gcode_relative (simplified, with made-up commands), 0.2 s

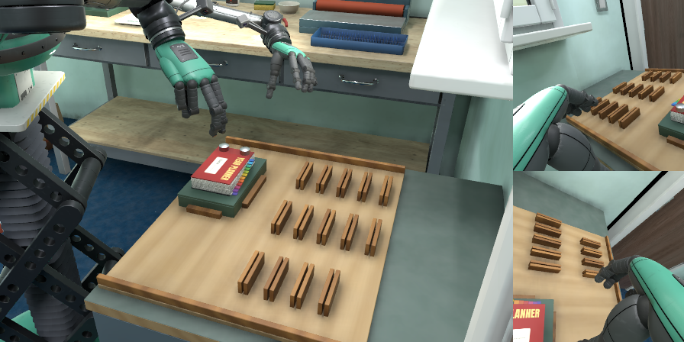R 392 -178 210, 2 -3 -100, 61 -79 3, 79, tips 15 -1 124, 24 94 126, 6 94 125, -10 40 66, -21 39 59. L 573 129 137, -14 -61 -78, -55 71 -45, 96, tips 15 12 123, 21 -106 124, 4 -106 125, -13 -107 122, -28 -104 102. Base. Camera 446 -974 580, 5 86 -52, 100 -6 0

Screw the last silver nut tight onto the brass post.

M2
